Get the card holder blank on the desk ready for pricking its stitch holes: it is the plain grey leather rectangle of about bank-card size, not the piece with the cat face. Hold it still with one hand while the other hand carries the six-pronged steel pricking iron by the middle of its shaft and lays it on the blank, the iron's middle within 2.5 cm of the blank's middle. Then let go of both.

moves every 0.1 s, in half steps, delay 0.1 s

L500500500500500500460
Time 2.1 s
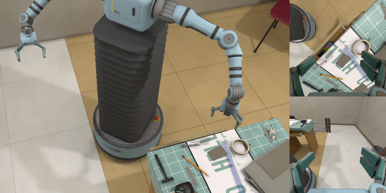C551 R370849585523542412404495472120e397791664 L625863505500600500590500456120e613769551

L501500491497506498460
L502502480492516498460
L503504463485526494460
L506508441479538488460
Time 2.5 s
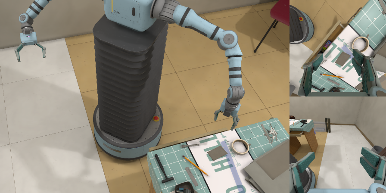C551 R370849585523542412404495472120e397791664 L626864502501600496586497449073e613770552

L508510422473546482460
L507512407470550476465
L509512404473544471500
L510512402477534468500
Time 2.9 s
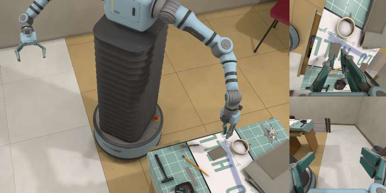C551 R370849585523542412404495472120e397791664 L627866486510597476563476426017e610782553

L507510416483522474500
L504508438489508482500
L502504464494502490500
L502502485
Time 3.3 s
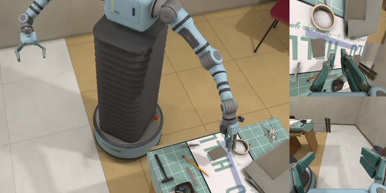C551 R370849585523543413404495472120e397791664 L628868470520592466548460422017e598794544

hold
hold
hold
R500504500 L500504500
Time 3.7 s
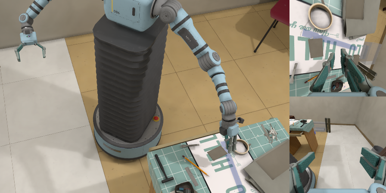C551 R370849585523542412404495472120e397791664 L628868469521591465547459422017e596795542

R500518500e500518500 L500516500e502518504
R500534500e499534502 L500534500e504536505
R498548499e500548500 L500548500e502550501
R498552499e503556495 L501552498e495550497
